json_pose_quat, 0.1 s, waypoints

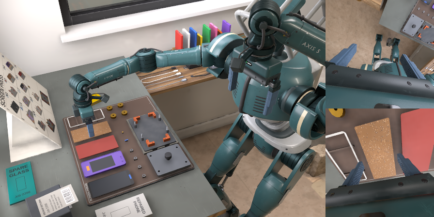R 601 -382 46, 0 0 -100, 18 98 0, 84. L 347 177 436, 0 0 -100, 0 -100 0, 110. Base. Camera 879 600 936, -42 -65 -64, -83 55 -2
{"right": {"position": [0.601, -0.382, 0.046], "rotation": [0.003, 0.089, 0.996, -0.001], "gripper": 0.084}, "left": {"position": [0.347, 0.177, 0.436], "rotation": [0.001, 1.000, 0.001, 0.000], "gripper": 0.110}, "base": [0.000, 0.000, 0.000]}

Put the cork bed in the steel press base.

{"right": {"position": [0.601, -0.381, 0.038], "rotation": [-0.001, 0.088, 0.996, 0.000]}, "left": {"position": [0.348, 0.177, 0.436]}}
